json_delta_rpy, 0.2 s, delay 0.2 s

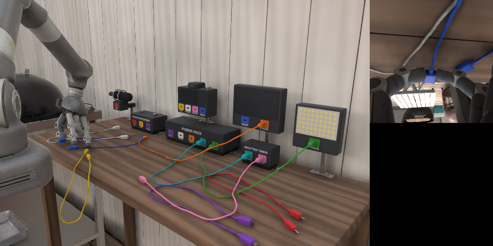R 386 351 23, -35 -10 -93, 7 -99 8, 15, tips 0 -21 158, 30 112 168, 0 17 159, -30 113 167. Base. Camera -116 -783 392, 70 67 -25, 69 -72 0

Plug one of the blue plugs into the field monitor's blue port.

{"arm": {"grip": 0.00, "thumb": {"thumb_x": 0.0, "thumb_y": -5.1, "thumb_z": 3.2}, "index": {"index_x": 0.0, "index_y": -5.0, "index_z": 3.0}, "middle": {"middle_x": 0.0, "middle_y": 6.9, "middle_z": 6.4}, "ring": {"ring_x": 0.0, "ring_y": -5.1, "ring_z": 3.1}}}
